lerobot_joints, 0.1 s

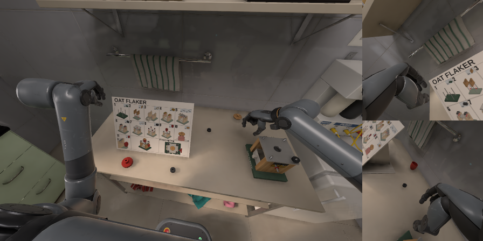R joints 21 67 -25 114 67 -59 7, 573 -264 170, -1 1 -100, 84 54 -1, 28, tips 17 16 123, 26 77 125, 6 43 75, -13 40 66. L joints 10 20 22 136 14 -93 9, 500 421 317, 32 10 -94, -91 -24 -34, 14, tips 16 -31 123, 25 -62 124, 6 -62 124, -13 -40 66. Torso joints 694. Base. Camera 129 12 649, 68 11 -73, 16 -99 0
{"right_j1.pos": 21.4, "right_j2.pos": 66.8, "right_j3.pos": -24.7, "right_j4.pos": 114.4, "right_j5.pos": 66.6, "right_j6.pos": -59.3, "right_j7.pos": 6.9, "right_grip.pos": 29, "right_thumb_x.pos": 17.0, "right_thumb_y.pos": 15.7, "right_thumb_z.pos": 123.2, "right_index_x.pos": 26.3, "right_index_y.pos": 76.9, "right_index_z.pos": 125.1, "right_middle_x.pos": 5.6, "right_middle_y.pos": 43.5, "right_middle_z.pos": 74.6, "right_ring_x.pos": -13.1, "right_ring_y.pos": 40.4, "right_ring_z.pos": 66.5, "left_j1.pos": 9.6, "left_j2.pos": 20.0, "left_j3.pos": 21.8, "left_j4.pos": 135.8, "left_j5.pos": 14.0, "left_j6.pos": -93.2, "left_j7.pos": 8.6, "left_grip.pos": 15, "left_thumb_x.pos": 16.2, "left_thumb_y.pos": -31.4, "left_thumb_z.pos": 123.4, "left_index_x.pos": 24.9, "left_index_y.pos": -62.1, "left_index_z.pos": 124.3, "left_middle_x.pos": 5.6, "left_middle_y.pos": -62.0, "left_middle_z.pos": 123.9, "left_ring_x.pos": -13.1, "left_ring_y.pos": -40.0, "left_ring_z.pos": 66.2, "t1.pos": 694.4, "forward.pos": 0.0, "left.pos": 0.0, "turn_left.pos": 0.0}

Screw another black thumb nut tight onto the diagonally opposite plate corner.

{"right_j1.pos": 30.0, "right_j2.pos": 59.0, "right_j3.pos": -31.5, "right_j4.pos": 108.3, "right_j5.pos": 62.7, "right_j6.pos": -60.8, "right_j7.pos": 6.8, "right_grip.pos": 29, "right_thumb_x.pos": 17.1, "right_thumb_y.pos": 15.9, "right_thumb_z.pos": 123.3, "right_index_x.pos": 26.9, "right_index_y.pos": 76.4, "right_index_z.pos": 125.1, "right_middle_x.pos": 5.6, "right_middle_y.pos": 43.6, "right_middle_z.pos": 74.5, "right_ring_x.pos": -13.3, "right_ring_y.pos": 40.6, "right_ring_z.pos": 65.9, "left_j1.pos": 9.6, "left_j2.pos": 20.0, "left_j3.pos": 21.8, "left_j4.pos": 135.7, "left_j5.pos": 14.1, "left_j6.pos": -93.2, "left_j7.pos": 8.6, "left_grip.pos": 15, "left_thumb_x.pos": 16.3, "left_thumb_y.pos": -30.6, "left_thumb_z.pos": 123.5, "left_index_x.pos": 25.2, "left_index_y.pos": -62.1, "left_index_z.pos": 124.3, "left_middle_x.pos": 5.6, "left_middle_y.pos": -61.5, "left_middle_z.pos": 123.9, "left_ring_x.pos": -13.2, "left_ring_y.pos": -39.9, "left_ring_z.pos": 66.0, "t1.pos": 694.4, "forward.pos": 0.0, "left.pos": 0.0, "turn_left.pos": 0.0}
